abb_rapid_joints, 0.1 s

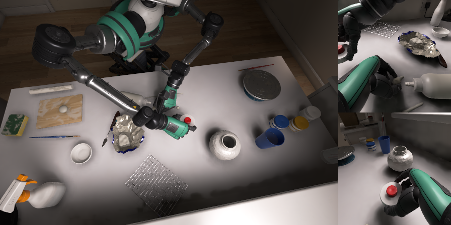R joints 17 126 -16 111 6 23 153, 574 -314 64, 5 64 -76, 100 -8 0, 43, tips 15 8 125, 15 87 125, 6 46 62, -10 43 56, -22 41 51. L joints 105 -5 -88 87 77 -45 57, 404 -319 15, -45 -37 -81, -66 75 3, 8, tips 15 -31 124, 15 -63 125, 6 -44 73, -10 -40 65, -22 -39 58. Torso joints 64. Camera 650 -579 708, -23 36 -90, 82 57 2
T_ROB_R: MoveAbsJ [17.3,126.1,-16.1,110.8,6.0,23.1,153.2], vmax, fine, tool0;
T_ROB_R: g_MoveTo 43.4;
T_ROB_R: Set_thumb [15.4,7.8,124.6];
T_ROB_R: Set_index [15.1,86.8,125.4];
T_ROB_R: Set_middle [6.3,45.5,62.4];
T_ROB_R: Set_ring [-10.0,43.1,55.8];
T_ROB_R: Set_little [-21.8,41.4,50.9];
T_ROB_L: MoveAbsJ [105.1,-4.8,-87.6,86.5,77.3,-44.6,57.0], vmax, fine, tool0;
T_ROB_L: g_MoveTo 7.9;
T_ROB_L: Set_thumb [14.9,-30.6,124.5];
T_ROB_L: Set_index [15.2,-63.0,125.1];
T_ROB_L: Set_middle [6.5,-43.9,72.8];
T_ROB_L: Set_ring [-10.0,-40.0,64.7];
T_ROB_L: Set_little [-21.8,-38.7,58.2];
Set_torso [63.7];

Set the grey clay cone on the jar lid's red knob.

T_ROB_R: g_MoveTo 27.9;
T_ROB_R: Set_thumb [15.1,17.1,124.4];
T_ROB_R: Set_index [15.7,77.8,125.4];
T_ROB_R: Set_middle [6.3,45.5,62.3];
T_ROB_R: Set_ring [-10.2,43.4,55.6];
T_ROB_R: Set_little [-21.2,40.8,51.7];
T_ROB_L: MoveAbsJ [105.7,-4.9,-86.7,86.6,77.8,-45.4,57.0], vmax, fine, tool0;
T_ROB_L: g_MoveTo 5.6;
T_ROB_L: Set_thumb [15.0,-31.6,124.3];
T_ROB_L: Set_index [15.1,-61.6,124.7];
T_ROB_L: Set_middle [6.4,-43.8,72.5];
T_ROB_L: Set_ring [-10.0,-40.0,64.5];
T_ROB_L: Set_little [-21.5,-38.8,58.2];
